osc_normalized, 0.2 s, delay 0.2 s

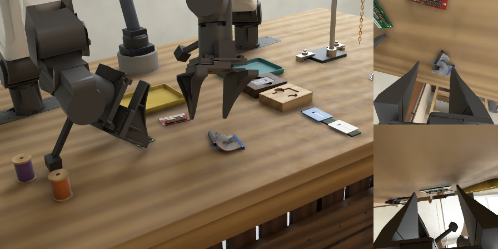R 347 -202 873, -11 76 -63, -99 -16 -2, 73. L 417 -79 906, 33 -27 -90, 27 95 -18, 59. Camera 1060 -512 1265, -77 46 -44, 55 83 -8

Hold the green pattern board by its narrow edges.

[0.000, 0.000, 0.000, 0.000, 0.000, 0.000, -0.94, 0.014, 0.009, 0.011, -0.102, 0.227, 0.246, -0.56]
